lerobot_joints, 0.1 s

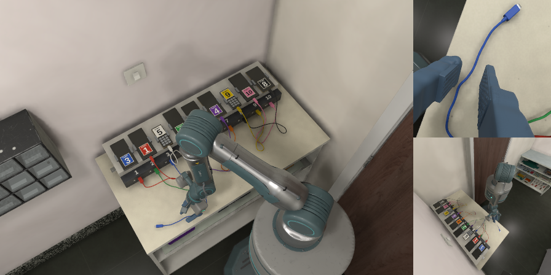R joints -29 57 129 140 27 -27, 368 273 853, 8 38 -92, 99 6 11, 26. Torso joints 346. Base. Camera -120 429 2403, 42 -24 -88, -55 -84 -3
{"j1.pos": -29.2, "j2.pos": 57.0, "j3.pos": 129.0, "j4.pos": 140.2, "j5.pos": 27.2, "j6.pos": -26.6, "grip.pos": 29, "t1.pos": 345.8, "forward.pos": 0.0, "left.pos": 0.0, "turn_left.pos": 0.0}

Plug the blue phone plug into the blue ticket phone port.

{"j1.pos": -29.5, "j2.pos": 54.2, "j3.pos": 130.0, "j4.pos": 138.0, "j5.pos": 24.7, "j6.pos": -24.9, "grip.pos": 29, "t1.pos": 345.8, "forward.pos": 0.2, "left.pos": 0.0, "turn_left.pos": 0.0}
